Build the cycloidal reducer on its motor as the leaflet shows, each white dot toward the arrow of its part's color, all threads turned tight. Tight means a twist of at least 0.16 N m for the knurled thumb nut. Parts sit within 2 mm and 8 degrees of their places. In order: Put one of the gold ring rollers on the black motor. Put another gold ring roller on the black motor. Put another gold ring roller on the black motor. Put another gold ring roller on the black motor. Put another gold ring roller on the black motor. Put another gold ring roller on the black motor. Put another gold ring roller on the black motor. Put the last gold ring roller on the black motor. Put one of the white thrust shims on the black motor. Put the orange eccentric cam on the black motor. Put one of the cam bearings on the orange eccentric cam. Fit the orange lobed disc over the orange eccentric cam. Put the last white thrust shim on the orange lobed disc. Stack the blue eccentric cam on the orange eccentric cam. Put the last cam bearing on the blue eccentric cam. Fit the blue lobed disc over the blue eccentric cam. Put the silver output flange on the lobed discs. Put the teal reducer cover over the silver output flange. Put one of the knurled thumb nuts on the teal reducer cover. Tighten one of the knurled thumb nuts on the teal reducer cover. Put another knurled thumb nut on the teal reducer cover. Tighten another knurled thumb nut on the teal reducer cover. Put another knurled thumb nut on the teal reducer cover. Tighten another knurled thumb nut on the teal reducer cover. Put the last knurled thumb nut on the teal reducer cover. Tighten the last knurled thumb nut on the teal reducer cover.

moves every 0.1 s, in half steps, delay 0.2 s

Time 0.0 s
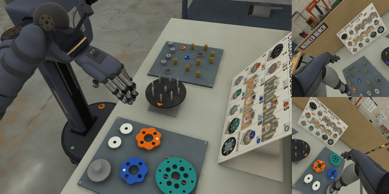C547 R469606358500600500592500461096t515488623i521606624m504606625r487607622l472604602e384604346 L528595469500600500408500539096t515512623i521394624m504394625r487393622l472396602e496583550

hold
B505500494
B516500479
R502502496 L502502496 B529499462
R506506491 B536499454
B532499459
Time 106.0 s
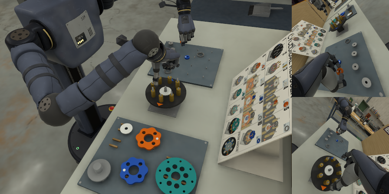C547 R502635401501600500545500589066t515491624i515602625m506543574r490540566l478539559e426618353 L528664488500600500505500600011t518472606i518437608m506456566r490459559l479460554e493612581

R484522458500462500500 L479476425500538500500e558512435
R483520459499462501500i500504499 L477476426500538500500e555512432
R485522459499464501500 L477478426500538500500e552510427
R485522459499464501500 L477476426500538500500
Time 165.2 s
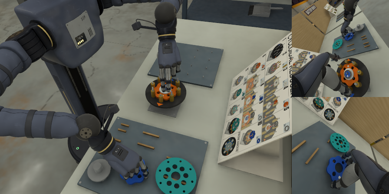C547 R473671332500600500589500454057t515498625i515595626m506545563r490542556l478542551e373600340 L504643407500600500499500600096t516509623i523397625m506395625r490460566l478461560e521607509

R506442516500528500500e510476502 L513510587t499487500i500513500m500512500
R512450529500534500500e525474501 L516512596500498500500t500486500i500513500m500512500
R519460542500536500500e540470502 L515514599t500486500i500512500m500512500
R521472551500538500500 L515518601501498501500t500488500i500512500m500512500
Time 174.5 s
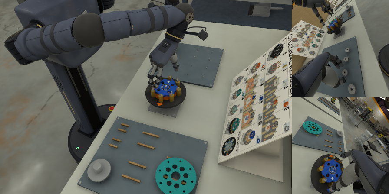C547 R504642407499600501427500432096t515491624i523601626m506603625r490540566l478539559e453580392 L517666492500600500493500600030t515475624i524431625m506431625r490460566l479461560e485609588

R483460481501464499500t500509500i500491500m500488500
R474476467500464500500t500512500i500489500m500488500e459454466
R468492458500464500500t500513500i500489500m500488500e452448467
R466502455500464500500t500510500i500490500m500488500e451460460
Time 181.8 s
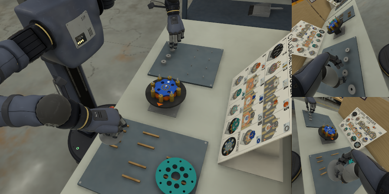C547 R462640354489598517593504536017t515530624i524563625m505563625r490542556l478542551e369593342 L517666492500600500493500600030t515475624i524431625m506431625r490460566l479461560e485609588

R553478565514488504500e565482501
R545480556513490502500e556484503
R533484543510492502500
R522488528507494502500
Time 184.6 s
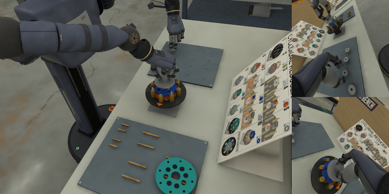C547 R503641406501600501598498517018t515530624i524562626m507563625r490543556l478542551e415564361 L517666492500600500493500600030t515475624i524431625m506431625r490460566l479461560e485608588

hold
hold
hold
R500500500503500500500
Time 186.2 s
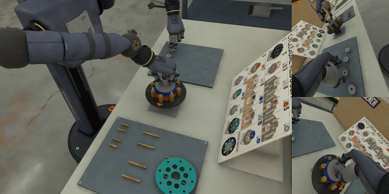C547 R504647406501600502598498517018t516530624i524562625m507563625r490543556l478542551e417569359 L517666492500600500493500600030t515475624i524431625m506431625r490460566l479461560e485608588

R499510501
R499506501
hold
hold
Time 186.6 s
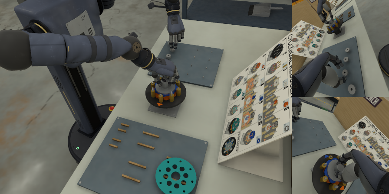C547 R504649406501600502598498517018t516530624i524562625m507563625r490543556l478542551e418570358 L517666492500600500493500600030t515475624i524431625m506431625r490460566l479461560e485608588

R500502500t501511497i499494498m499495498
Rt500501500i500499500m500499500
Rt500499500i500501500m500501500
Rt500498500i500503500m501503500
Rt500497500i500504500m500504500
Rt500497500m500503500
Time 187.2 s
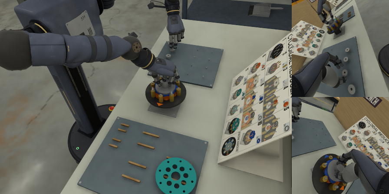C547 R504649406501600502598498517022t516528625i524564625m507565625r490543556l478542551e418570358 L517666492500600500493500600030t515475624i524431625m506431625r490460566l479461560e485608588

Rt500498500i500502500m500502500r500499501l500499501
Rm500501500r500498504
R500494500i500501500l501498505
R500480500t499500500m499500500r500499507l501499503
R500468500l501499506
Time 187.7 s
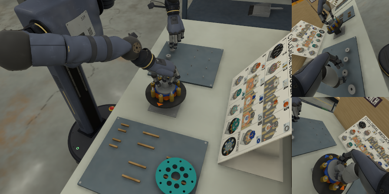C547 R504649406501600502598498517028t516525625i524567625m507568625r490541559l478541552e418570358 L517666492500600500493500600030t515475624i524431625m506431625r490460566l479461560e485608588

R499466499r500500504
R499474499r500500502l500499504
R500486500
Rr500500501
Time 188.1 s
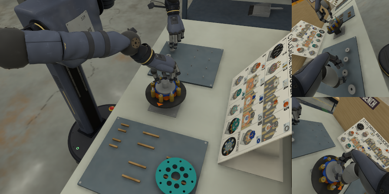C547 R504643406501600502598498517028t515525625i524568625m506568626r490540565l479539558e416568358 L517666492500600500493500600030t515475624i524431625m506431625r490460566l479461560e485608588

hold
hold
Rt500499500i500503500
Rt500487502i500518500m500509501r500500503l501500501
Rt499466499i499540494m500529498r499507526l501499512
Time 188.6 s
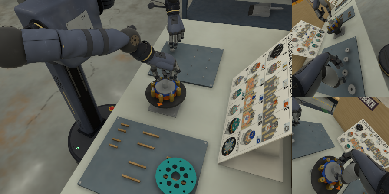C547 R504642406501600502598498517028t515525625i524569625m506568626r490540566l478539560e416568358 L517666492500600500493500600030t515475624i524431625m506431625r490460566l479461560e485608588

Rt499450489i498547488m499546491r495540547l497518539
Rt500455482i497539485m498548484r493576537l492559540
Rt500472483m498530487r498575512l489582511
Rt501488490i499511491r501550491l492562488
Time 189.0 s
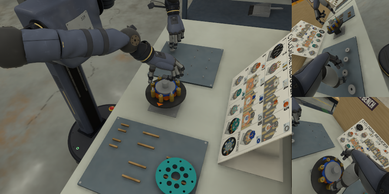C547 R504642406501600502598498517096t514476617i522619615m505614618r483578614l475558601e416568358 L517666492500600500493500600030t515475624i524431625m506431625r490460566l479461560e485608588

Ri500505495m500506495r504520491l499527484
Rt501498498m500504497r503509495l501509491
R501500489500506500500t500505505i500496504m500496504r502498503l503499501
R502502469500520500500t500504504m500496504r500497504
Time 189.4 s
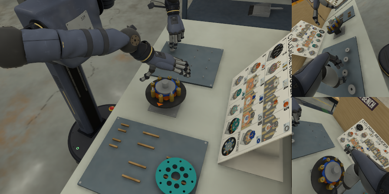C547 R504642406501600502599498517096t515464607i521629607m504630609r488629605l469622587e416568358 L517666492500600500493500600030t515475624i524431625m506431625r490460566l479461560e485608588

R503506452500530500500t500504504m500495504r500496504e488508489
R500506443500534500500t500503502i500499500m500499500r500496503e487514485
R501508441501536501500t500503502i500498501m500499501
R503508441500536500500t500500499i500498502m500498502
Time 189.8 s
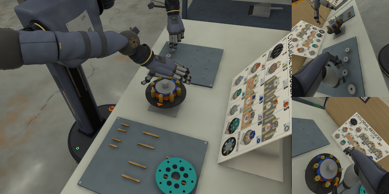C547 R504643397502600502600498498096t515469612i521625611m504624613r488625610l471619591e413569357 L517666492500600500493500600030t515475624i524431625m506431625r490460566l479461560e485609588

R502508442500536500500t500501500i499500500m500499500e494518487
R502508442500536500500t500507504i500497502m500497501e495522486
R502510439499536501500t500501501i500499500m499500500
R503512441499536501500t500503501i500497502m500498501
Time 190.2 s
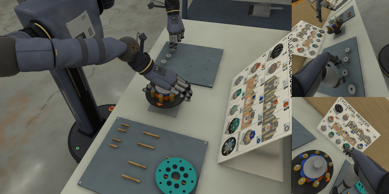C547 R505645384502600503596499471096t515472613i521623612m504623614r488623611l471619591e412572354 L517666492500600500493500600030t515475624i524431625m506431625r490460566l479461560e485608588

R503514444500536500500t500507504i500494503m500496502
R502516445500536500500t500511506i500493504e505518493
R500516443499536501500e505528490
R502516442499536501500t500491495i500505498m500504499e509522495
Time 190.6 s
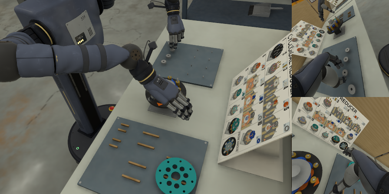C547 R505648372502600502585499447096t515480618i521617616m504619616r488623611l471619591e412575353 L517666492500600500493500600030t515475624i524431625m506431625r490460566l479461560e485608588

R502516442500536500500t500489494m500504499
R503516444500536500500
R503518444499536501500
R503518444499536501500
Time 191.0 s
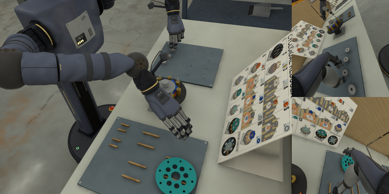C547 R506652359502600502567500426096t515472614i521621614m504622615r488623611l471619591e414579352 L517666492500600500493500600030t515475624i524431625m506431625r490460566l479461560e485609588

R502516442499536501500e517524498
R502516442500536500500e516530497
R500518443500536500500
R500518443499536501500
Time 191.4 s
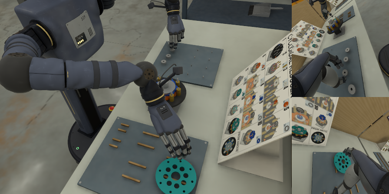C547 R506655347502600501545500411096t515472614i521622614m504622615r488623611l471619591e418583352 L517666492500600500493500600030t515475624i524431625m506431625r490460566l479461560e485609588

R503516444499536501500
R503516444499536501500
R502520445499536501500
R502524448500536500500
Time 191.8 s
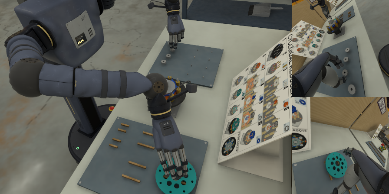C547 R507659335501600500519500402096t515472614i521622614m504622615r488623611l471619591e423588354 L517666492500600500493500600030t515475624i524431625m506431625r490460566l479461560e485609588

R502528458500534500500
R501532475499528501500e533522519
R502528493499520501500
R500516500
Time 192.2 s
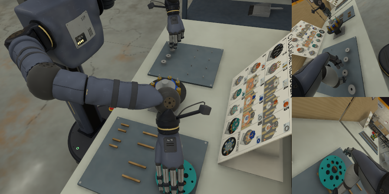C547 R507665326500600500495500400096t515472614i521622614m504622615r488623611l471619591e430594357 L517666492500600500493500600030t515475624i524431625m506431625r490460566l479461560e485609588

hold
R499500499500500500500
hold
hold
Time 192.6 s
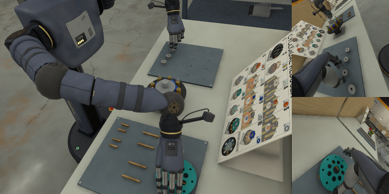C547 R507667325500600500490500400096t515472614i521622614m504622615r488623611l471619591e432595358 L517666492500600500493500600030t515475624i524431625m506431625r490460566l479461560e485609588

R501516501496500501500
R501532501493500501500
R501534501494500500500e503530497
R500526500
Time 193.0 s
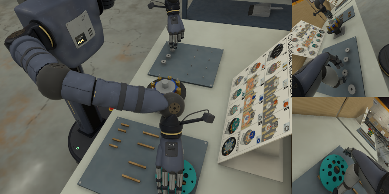C547 R507671326499600497490497401096t515472614i521622614m504622615r488623611l471619591e433597358 L517666492500600500493500600030t515475624i524431625m506431625r490460566l479461560e485609588

R499516499
hold
hold
Rt500504502i500496503m500495503r500497503l501497503
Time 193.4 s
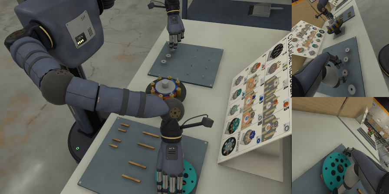C547 R507674325500600496490496401096t515472614i521622614m504622615r488623611l471619591e433601358 L517666492500600500493500600030t515475624i524431625m506431625r490460566l479461560e485608588

Rt500505504m500495504r500496503l501496504
Ri500495503m500495503r500495504l501496504
Rt500503502i500495503m500495503r500495504l500495504
Rt500496497i500496503m500495503r500495503l500495504
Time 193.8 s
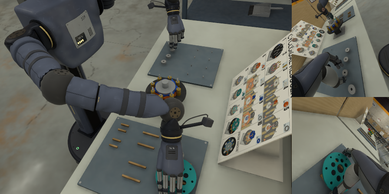C547 R507674325500600496490496401096t515476617i521618617m504617619r488619614l472615594e433601358 L517666492500600500493500600030t515475624i524431625m506431625r490460566l479461560e485609588

Ri500497503m500501500r500494503l500495504
Rt500502500i500501499m500501499
Rt500509504i500498500m500498500r500497502
Rt500512505i500496500m500496501
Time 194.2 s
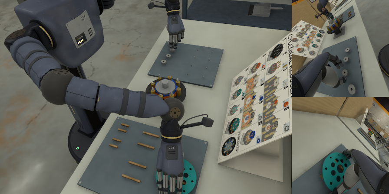C547 R507674325500600496490496401096t515474615i521614619m504616620r488612618l472609599e433601358 L517666492500600500493500600030t515475624i524431625m506431625r490460566l479461560e485609588

Ri500496502
Ri500495503m500496502r500499501l500499501
Ri500493503m500495502
Rm500494502r500498501
